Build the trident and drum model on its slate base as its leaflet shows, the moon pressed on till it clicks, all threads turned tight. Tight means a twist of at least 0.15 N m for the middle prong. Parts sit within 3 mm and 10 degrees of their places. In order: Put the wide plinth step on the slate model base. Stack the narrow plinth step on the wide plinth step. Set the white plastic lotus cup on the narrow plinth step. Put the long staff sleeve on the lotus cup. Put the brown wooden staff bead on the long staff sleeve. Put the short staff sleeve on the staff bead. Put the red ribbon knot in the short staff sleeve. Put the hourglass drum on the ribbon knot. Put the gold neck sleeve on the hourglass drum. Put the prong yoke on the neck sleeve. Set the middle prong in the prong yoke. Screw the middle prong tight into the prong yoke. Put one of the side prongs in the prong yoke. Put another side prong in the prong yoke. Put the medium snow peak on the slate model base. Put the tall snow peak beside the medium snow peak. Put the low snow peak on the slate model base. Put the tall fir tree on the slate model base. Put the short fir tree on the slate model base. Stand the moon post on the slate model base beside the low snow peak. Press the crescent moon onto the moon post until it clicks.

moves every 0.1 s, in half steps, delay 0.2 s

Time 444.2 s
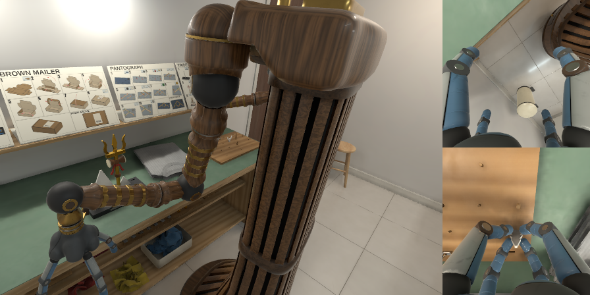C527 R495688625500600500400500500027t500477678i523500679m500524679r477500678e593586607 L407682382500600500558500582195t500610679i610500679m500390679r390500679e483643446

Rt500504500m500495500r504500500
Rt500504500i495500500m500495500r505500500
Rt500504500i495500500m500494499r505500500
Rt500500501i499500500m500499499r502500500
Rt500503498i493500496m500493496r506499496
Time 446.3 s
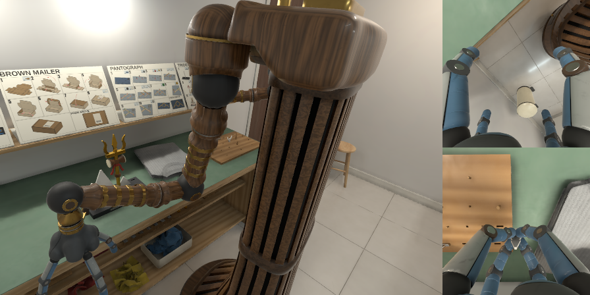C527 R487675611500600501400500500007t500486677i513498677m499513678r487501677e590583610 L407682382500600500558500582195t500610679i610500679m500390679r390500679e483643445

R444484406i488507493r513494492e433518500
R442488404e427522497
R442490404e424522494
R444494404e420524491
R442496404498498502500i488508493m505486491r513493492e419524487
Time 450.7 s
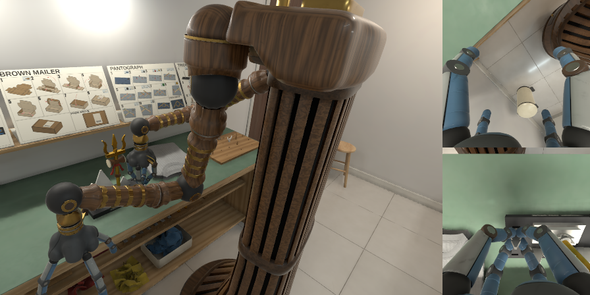C527 R422681503500600501400500499007t500486677i513499677m499513677r487501677e500603572 L407682381500600500558500582195t500610679i610500679m500390679r390500679e483643446

R502516500
R502512500
R502508500
hold
Rt499511493m509486492
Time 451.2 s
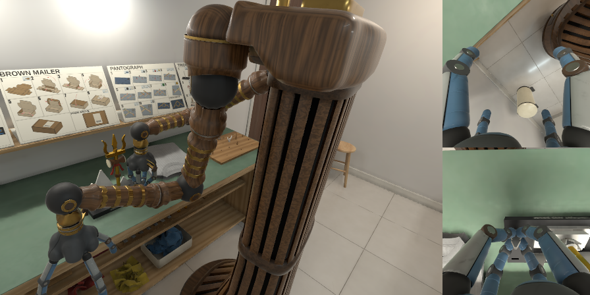C527 R422686503500600502400500500007t500486677i513499677m499513677r487501677e500604570 L407683381500600500558500582195t500610679i610500679m500390679r390500679e483643446

hold
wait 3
Rt499506497i494504497m504493496r507496496
Rt500501500i499500500m500499500r501500500
Rt500499500i501500500m500501500r499500500
R504500501t500498500i502501500m501502500r498499500
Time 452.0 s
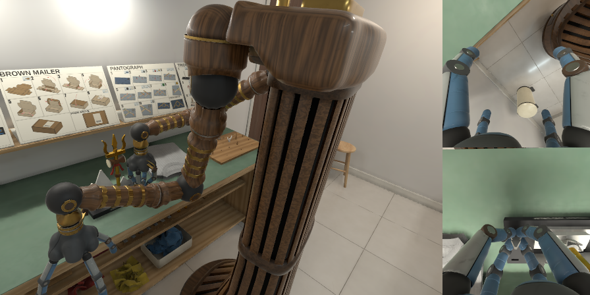C527 R422686503500600502400500500008t500486677i514498677m499513678r487501677e500604570 L407683381500600500558500582195t500610679i610500679m500390679r390500679e483643446

Rt500498499i503501499m501502499r498499499
Rt500497500i503501500m501503500r497499500
Rt500493500i508502500m501509500r492498500
Rt500493501i507502501m501508501r492499501
Rt500496501
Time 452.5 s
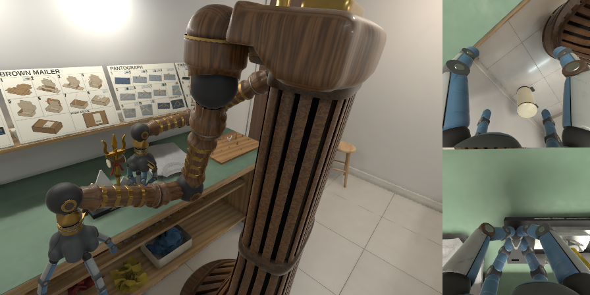C527 R422687503500600502400500500015t500482677i517498677m499517678r483501677e500605570 L407683381500600500558500582195t500610679i610500679m500390679r390500679e483643446

Ri503500502
Rr499500501
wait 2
R502486500t500499500
R502470500e492484509
R505446505e493476517
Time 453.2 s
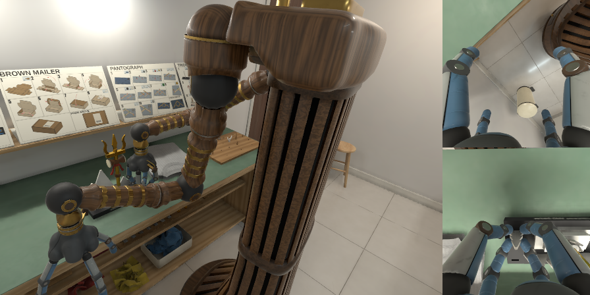C527 R422687503500600502400500500028t500476679i524500679m500524679r476500679e500605570 L407683381500600500558500582195t500610679i610500679m500390679r390500679e483643446

R512428514e499474526
R524426537502500500500e517474542
R538434558502500500500e535478553
R547448576e554484561
R553462587502500500500e566486563
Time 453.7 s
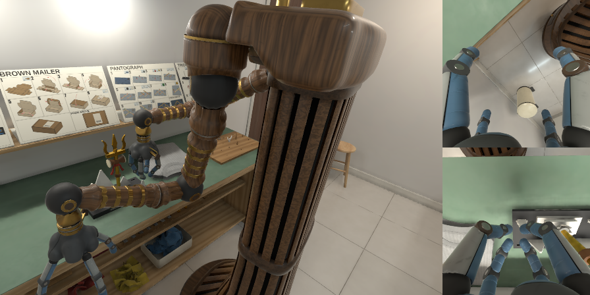C527 R424672507499600503400499500029t500476679i524500679m500524679r476500679e501599576 L407683381500600500558500582195t500610679i610500679m500390679r390500679e483643446

R558472594502500500500e574486562
R560476594e578484561
R560480594502500500500e581484556
R558482594e584482550
R558484594e585480546
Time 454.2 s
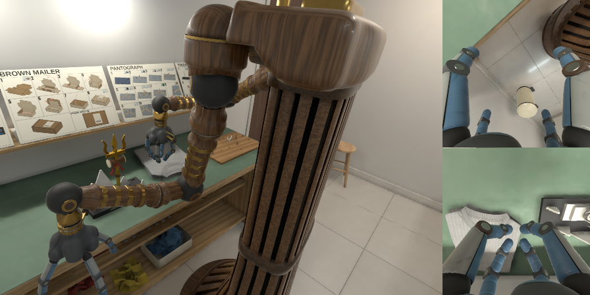C527 R439661533496600504400496500029t500476679i524500679m500524679r476500679e520595594 L407682381500600500558500582195t500610679i610500679m500390679r390500679e482643445

R558484594502500498500e586478542
R558486594502500500500e587478536
R558486594502500500500e590476533
R558486594502500500500e588474529
R558484592502500500500e585474522
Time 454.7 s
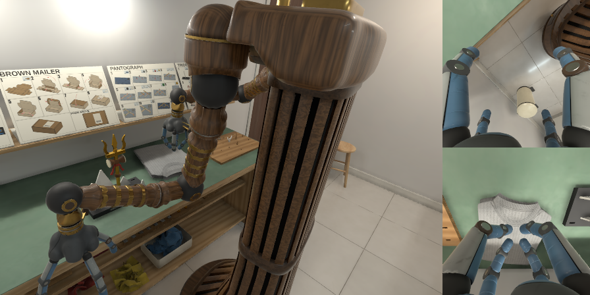C527 R454657559495600505400495500029t500476679i524500679m500524679r476500679e545590607 L407682381500600500558500582195t500610679i610500679m500390679r390500679e482643445

R558486592e584472518
R556486592502500500500e583472513
R556486594504500501500e582472509
R556486592e579474504
R556486592502502500500e575472502
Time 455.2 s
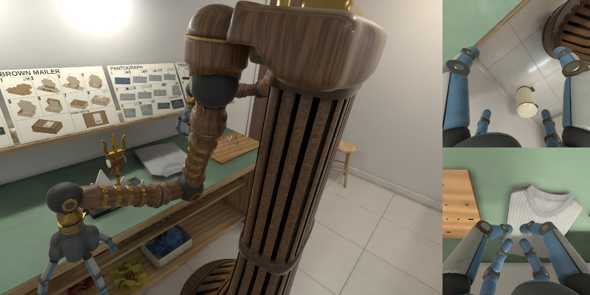C527 R469653585494600506400494499029t500476679i524500679m500524679r476500679e570583613 L407682382500600500558500582195t500610679i610500679m500390679r390500679e482643445

R556488592502500502500e571472499
R556488592502500502500
R556486592
R556486592504500501500
R556488592e552474491
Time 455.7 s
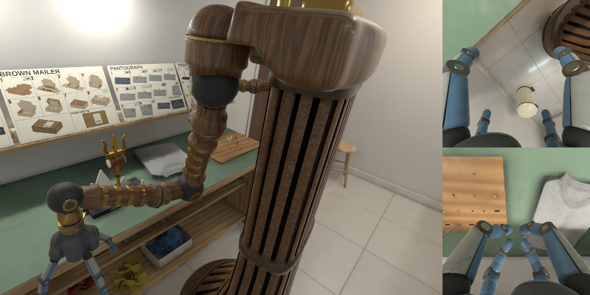C527 R484650611492599507400492499029t500476679i524500679m500524679r476500679e592575613 L407682382500600500558500582195t500610679i610500679m500390679r390500679e482643445

R556490592e546474492
R556490592502502502500e542478492
R554490591
R554490591504500503500
R556494592
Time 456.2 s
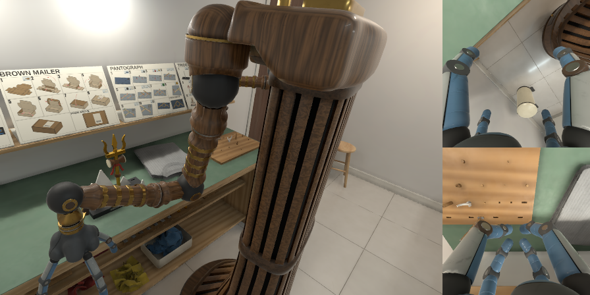C527 R499648637491599509400491500029t500476679i524500679m500524679r476500679e606569610 L407682382500600500558500582195t500610679i610500679m500390679r390500679e482643445

R557498590e519486495
R551504587504500501500e511488498
R545508577e504496499
R536514559e498504500
R525516543e496508499
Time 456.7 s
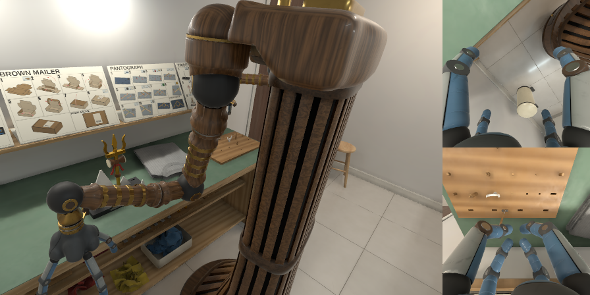C527 R512648660490599510401490499029t500476679i524500679m500524679r476500679e613566608 L407682382500600500558500582195t500610679i610500679m500390679r390500679e482643445

R514514525e494508501
R508512514e494506501
R505506505502500500500
hold
hold
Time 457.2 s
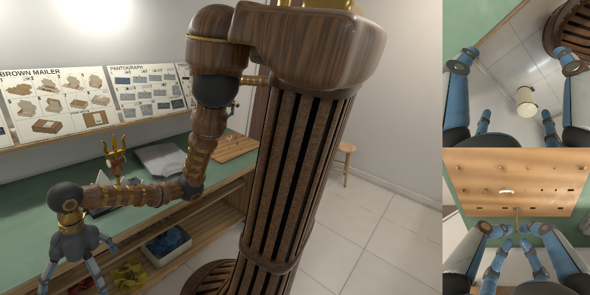C527 R518653672489599510401489499029t500476679i524500679m500524679r476500679e613567608 L407682382500600500558500582195t500610679i610500679m500390679r390500679e482643445

R500498498
hold
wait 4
R499496494
hold
hold
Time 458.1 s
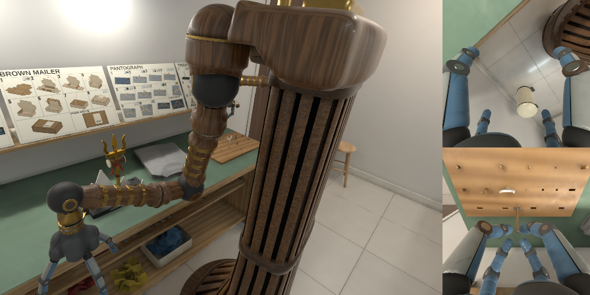C527 R519653672489599511401489499029t500476679i524500679m500524679r476500679e613568608 L407682382500600500558500582195t500610679i610500679m500390679r390500679e482643445

hold
R499502496t500504500i496500500m500496500r504500500
R499512496
R499528496t500501500i498500499m500499500r502500500
R499542496t500504498i492500496m500493497r507500497
R499552496t500501500i499500500m500499500r501500500
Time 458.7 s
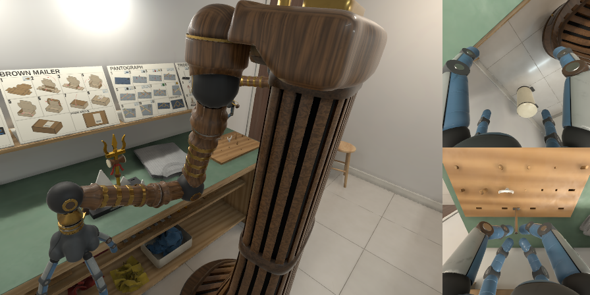C527 R518654672489599511401489499023t500478679i522500679m500521679r478500679e612568608 L407682382500600500558500582195t500610679i610500679m500390679r390500679e482643445

R501554496t500503499i495500498m500495498r506500498e489526496
R501548496t500507496i489500494m500490494r511500494e491520496
R501536496t500511494i484500491m500484491r516500491
R501520496t500497502i506500503m500505503r495500503
R501510496t500493504i508500505r493499504
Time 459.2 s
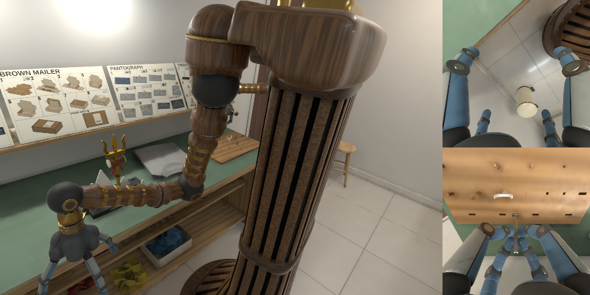C527 R518668672489599511401489499012t500483677i514500676m500515676r486500676e610575606 L407682382500600500558500582195t500610679i610500679m500390679r390500679e482643445

Rt500497502i502500502m500504502r500499501
Rt500498502i504500502m500504502r496500502
Rt500499501r497500501
hold
hold
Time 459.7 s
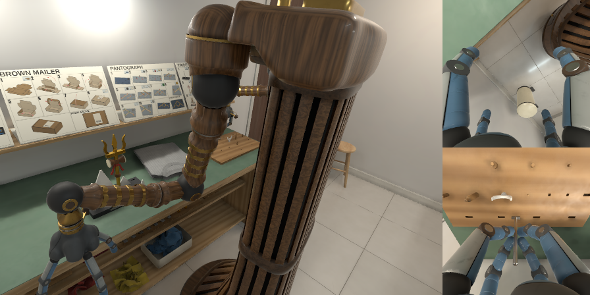C527 R518671672489599511401489499016t500481678i516500677m500517677r484500677e609577606 L407682382500600500558500582195t500610679i610500679m500390679r390500679e482643445

Rt500501500i499500500m501500500
R500498498t500505500i495500500m500495500r505500500
Rt500505500
Rt500505500i495500500m500495500r505500500
Rt500505500i495500500m500495500r505500500
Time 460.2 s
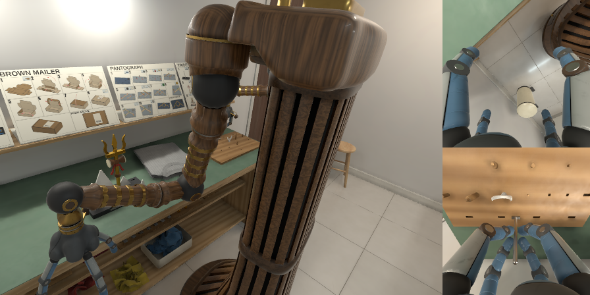C527 R518671672489599511401489499018t500482679i518500679m500519679r481500679e609577606 L407682382500600500558500582195t500610679i610500679m500390679r390500679e482643445

Rt500505500i495500500m500495500r505500500
Rt500506500i494500500m500494500r506500500
Rt500501499i493500499m500499499r501500499
Rt500505496i493500495m500492495r507500495
Rt500510493i486500490m500484490r515500490
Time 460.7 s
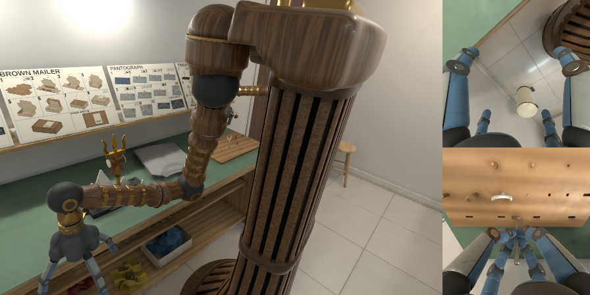C527 R518671672489599511401489499005t500488680i512500680m500513680r487500680e609577606 L407682382500600500558500582195t500610679i610500679m500390679r390500679e482643445

Rt500511494i486500490m501483490r517500490
hold
Rm500485491
hold
hold
R501490496t500510494i485500491m500484490
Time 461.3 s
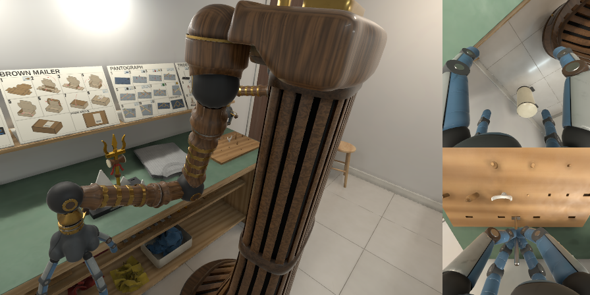C527 R518671671489599511401489499003t500489679i511500679m500512679r488500679e609577606 L407682382500600500558500582195t500610679i610500679m500390679r390500679e482643445

R497480493
R489466484t500511493i484500490m500483489r517500490
R478454467
R459452446m500483490e496480509
R446458429498500500500t500512493i482500489m500481489r519500489
R438470417t500514492i480500487m500480487r521500487
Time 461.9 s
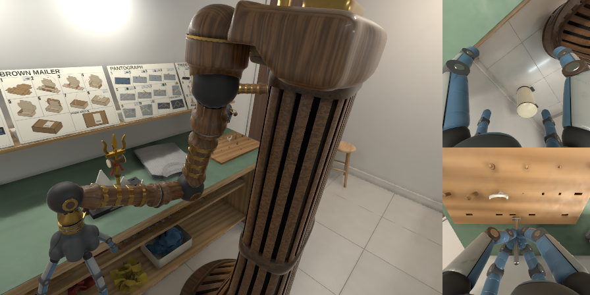C527 R516666669489599511401489499002t500489679i511500679m500511679r488500679e611575606 L407682382500600500558500582195t500610679i610500679m500390679r390500679e482643445

R434478415m500479487
R435484413496498497500e461502515
R435486413e454500518
R435488413e452506516
R435490413498500500500e447512513
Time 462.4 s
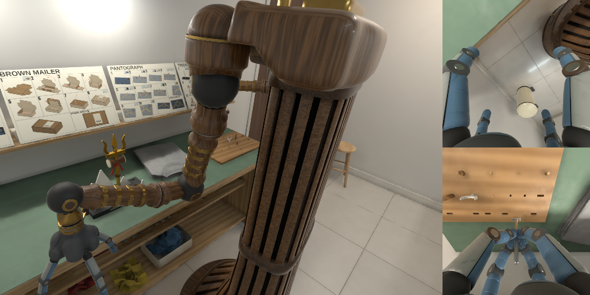C527 R499658647490599510401490499002t500490679i510500679m500511679r489500679e605574609 L407682382500600500558500582195t500610679i610500679m500390679r390500679e482643445

R435492413496500497500e441512513
R435492413e435514512
R433492412e433516510
R435492413498500500500e429512509
R435494411e424514506
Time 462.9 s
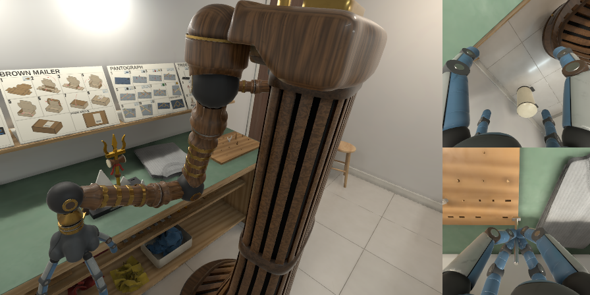C527 R481655623492599508400492499002t500490679i510500679m500511679r489500679e591576612 L407682382500600500558500582195t500610679i610500679m500390679r390500679e483643445

R435494413498500500500e420514504
R435496413e416514501
R435496413498500498500
R435498411
R435498413498498500500
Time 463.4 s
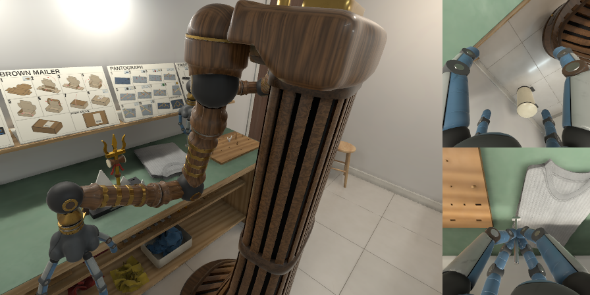C527 R463654600493599507400493499002t500490679i510500679m500511679r489500679e571579614 L407682382500600500558500582195t500610679i610500679m500390679r390500679e483643446

R435498413498498500500e407512485
R435498413498500500500e406506483
R435498413498500500500e407508477
R437500413e408510471
R437500413498500500500e409510467
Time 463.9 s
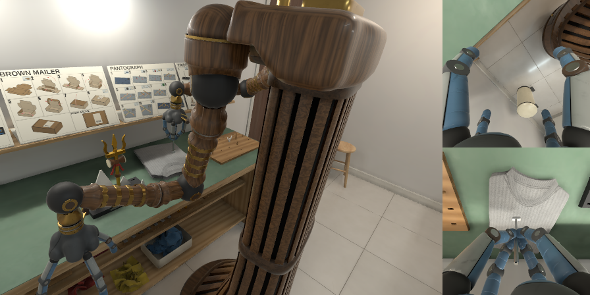C527 R447654579495600506400495499002t500490679i510500679m500511679r489500679e546583610 L407682382500600500558500582195t500610679i610500679m500390679r390500679e483643446

R436502415e407508463
R434502415e410508457
R437504413498500500500e411506451
R437506413e414504448
R436510415m499479487r521499487e419504444
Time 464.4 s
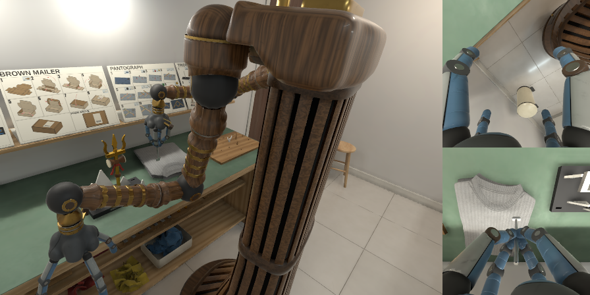C527 R427655553496600505400496499002t500490679i510500679m500511679r489500679e521585601 L407682381500600500558500582195t500610679i610500679m500390679r390500679e483643446

R440514418498498502500e423504443
R443518424e431504443
R452522438e445506447
R466524453500500502500e459506456
R479520470
